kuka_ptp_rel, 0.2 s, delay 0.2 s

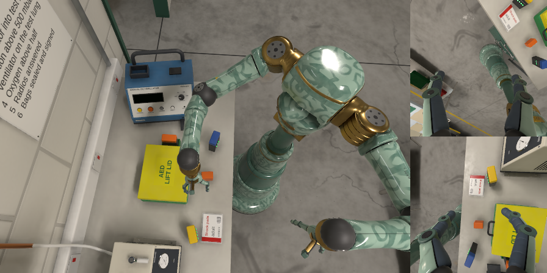R joints 62 25 -60 77 -108 78 -99, 480 -42 343, 15 38 -91, 80 -59 -12, 60, tips 0 -36 96, 0 35 97. L joints 99 68 -83 108 -82 104 -49, 350 274 494, 0 0 -100, 0 -100 0, 83, tips 0 50 96, 0 -49 97. Torso joints 713. Camera 575 101 1245, -26 -29 -92, -75 66 1

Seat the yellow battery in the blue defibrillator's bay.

R: PTP_REL {A1 2.17, A2 -4.65, A3 2.88, A4 -8.29, A5 2.38, A6 -5.98, A7 -9.07}
R: GRIP(59.9)
